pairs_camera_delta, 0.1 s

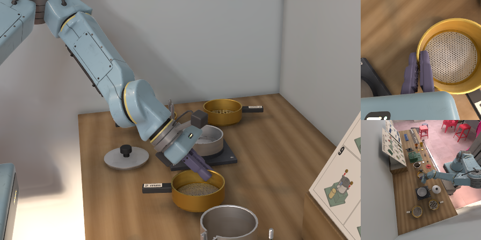R 49 102 1008, 72 69 3, -34 39 -86, 5. Camera 552, -3 -91 -41

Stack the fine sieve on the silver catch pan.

position x=-2 y=-40 z=-17 grip=-5
